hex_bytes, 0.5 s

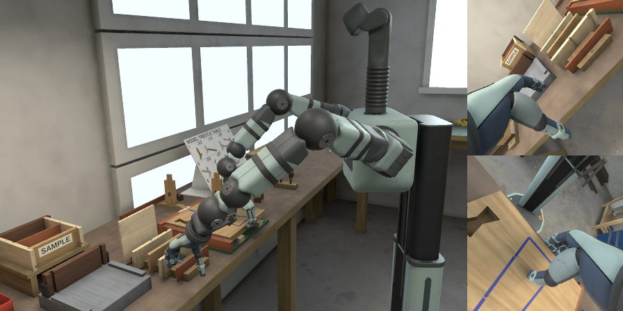R 7 585 1323, -24 96 13, 84 27 -47, 51, tips 13 12 104, 18 77 106, 3 76 105, -11 74 102. L -137 526 905, -1 100 0, 85 1 -52, 81, tips 12 9 104, 20 -88 105, 5 -89 105, -8 -34 56. Base. Camera 642, -1 25 97, 100 4 0

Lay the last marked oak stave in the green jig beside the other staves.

88E7FC6145BC8248A569D8008008007FA8427F98008297F97FE8368047B64D55458017F25C151C80276C8047FF8868047FF88F8008008008008057FF7FF
